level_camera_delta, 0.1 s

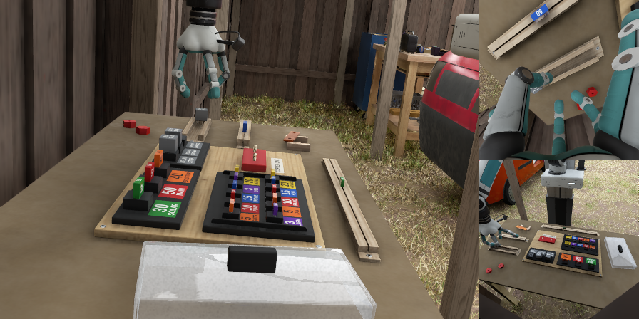R -80 196 1281, -1 100 -1, -100 -1 -8, 45, tips 0 -30 146, 113 -36 129, 18 25 146, -18 25 146, -113 -36 129. Base. Camera 1153, 2 26 96, 100 -8 0

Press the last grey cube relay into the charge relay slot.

R505507551501498501501t500499500i500500500m500501500r500500500l500500500
